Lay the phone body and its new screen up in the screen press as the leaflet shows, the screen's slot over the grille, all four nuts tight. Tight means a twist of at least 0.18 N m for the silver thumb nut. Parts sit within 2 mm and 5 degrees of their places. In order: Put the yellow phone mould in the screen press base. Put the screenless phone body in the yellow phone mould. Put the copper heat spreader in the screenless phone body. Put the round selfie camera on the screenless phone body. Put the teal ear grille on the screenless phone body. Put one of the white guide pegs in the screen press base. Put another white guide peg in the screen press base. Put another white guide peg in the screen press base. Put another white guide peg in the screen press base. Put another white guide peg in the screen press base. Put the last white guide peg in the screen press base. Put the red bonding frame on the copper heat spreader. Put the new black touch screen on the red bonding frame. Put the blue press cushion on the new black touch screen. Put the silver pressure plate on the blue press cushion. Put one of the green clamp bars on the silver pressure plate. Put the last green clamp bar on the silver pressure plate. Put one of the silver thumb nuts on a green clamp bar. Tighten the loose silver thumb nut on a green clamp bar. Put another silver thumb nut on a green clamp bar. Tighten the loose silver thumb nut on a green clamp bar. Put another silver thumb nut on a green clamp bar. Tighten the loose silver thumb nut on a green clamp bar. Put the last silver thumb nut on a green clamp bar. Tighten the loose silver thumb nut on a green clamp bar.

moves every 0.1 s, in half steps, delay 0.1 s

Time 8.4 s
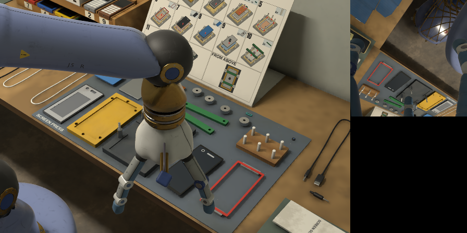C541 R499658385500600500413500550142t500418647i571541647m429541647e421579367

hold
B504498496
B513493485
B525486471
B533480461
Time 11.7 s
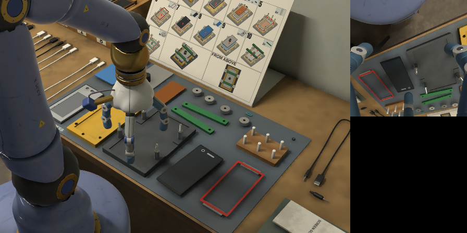C541 R481686448500600498509502600123t500431647i560534647m440534647e444577391

R445536590504536502500
R445536590503536503500
R445536590503536503500
R446538589503536500500
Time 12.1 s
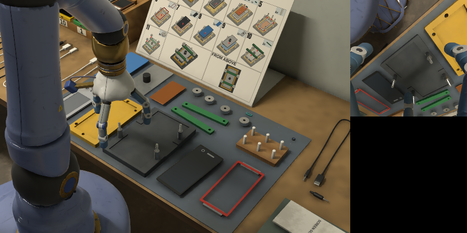C541 R472693464500600498532502595123t500431647i560534647m440534647e452578406

R447538587503536500500
R451540582504534502500
R460546565504526502500
R472548546503518500500
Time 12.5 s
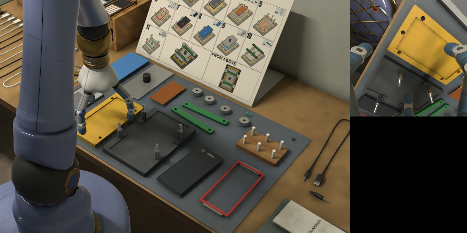C541 R461701482500600498555501583123t500431647i560534647m440534647e457582424

R485540525501510501500
R494530511501504501500
R500516503
hold
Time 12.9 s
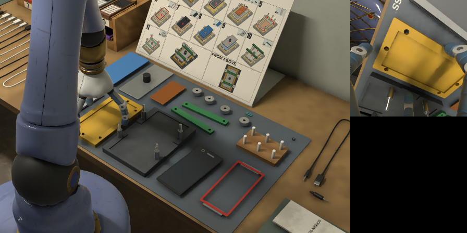C541 R457710488500600499562501578123t500431647i560534647m440534647e458587434

R500500500
hold
R499500501
R497508506
R494518511501500499500
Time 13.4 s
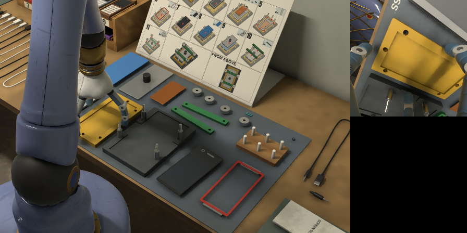C541 R457711489500600499562501578123t500431647i560534647m440534647e458587435

R495524510
R498522504
R500512500
R500504500
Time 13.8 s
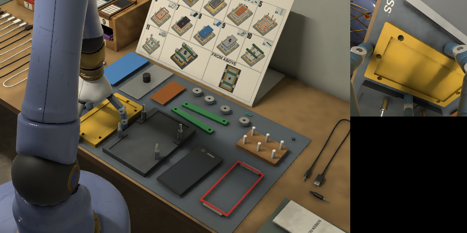C541 R456715490501600500562500578123t500431647i560534647m439535647e458589439

hold
Rm501500500
Rt500504500i498499500m503499500
Rt500506500i493496500m507496500
Ri496498500m500501500
Rt500498500i496498500
